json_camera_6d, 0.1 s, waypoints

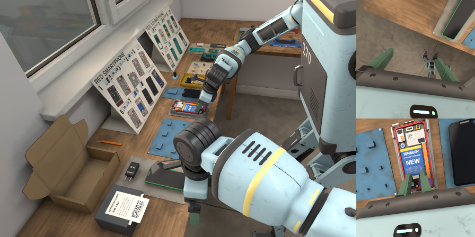R 94 -53 1083, -33 61 72, 25 -68 69, 23. L 48 196 570, 5 74 67, 15 -67 72, 110. Base. Camera 1493, -5 -74 -67
{"right": {"position": [0.094, -0.053, 1.083], "rotation": [-0.910, -0.408, -0.075, 0.247, -0.679, 0.692], "gripper": 0.023}, "left": {"position": [0.048, 0.196, 0.570], "rotation": [-0.988, -0.062, 0.145, 0.148, -0.673, 0.724], "gripper": 0.110}, "base": [0.000, 0.000, 0.000]}

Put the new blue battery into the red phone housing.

{"right": {"position": [0.093, -0.053, 1.083], "rotation": [-0.911, -0.405, -0.074, 0.246, -0.678, 0.693], "gripper": 0.022}, "left": {"position": [0.048, 0.196, 0.570], "rotation": [-0.988, -0.061, 0.145, 0.148, -0.673, 0.724], "gripper": 0.110}, "base": [0.000, 0.000, -0.001]}
